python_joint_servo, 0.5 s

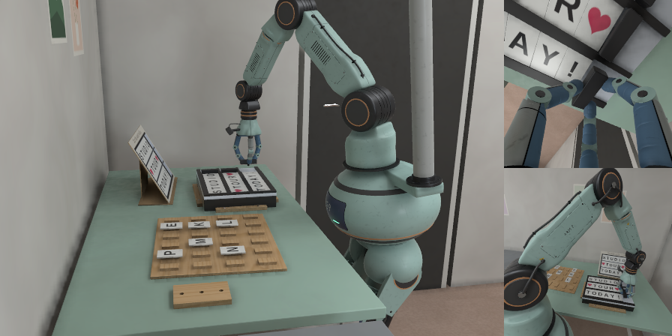R joints 57 33 107 11 36 27, 249 -405 101, 0 1 -100, -4 -100 -1, 29, tips 0 -15 147, 20 16 148, -21 16 149. Torso joints 290. Base. Camera 612 1329 541, -20 -94 -26, -98 21 0
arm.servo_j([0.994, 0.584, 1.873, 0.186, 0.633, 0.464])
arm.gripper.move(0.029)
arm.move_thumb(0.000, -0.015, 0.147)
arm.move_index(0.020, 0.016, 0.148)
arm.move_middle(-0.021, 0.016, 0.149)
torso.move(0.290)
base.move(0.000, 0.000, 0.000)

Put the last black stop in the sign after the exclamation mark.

arm.servo_j([0.995, 0.621, 1.869, 0.190, 0.594, 0.454])
arm.gripper.move(0.014)
arm.move_thumb(0.000, -0.006, 0.143)
arm.move_index(0.018, 0.010, 0.147)
arm.move_middle(-0.020, 0.010, 0.148)
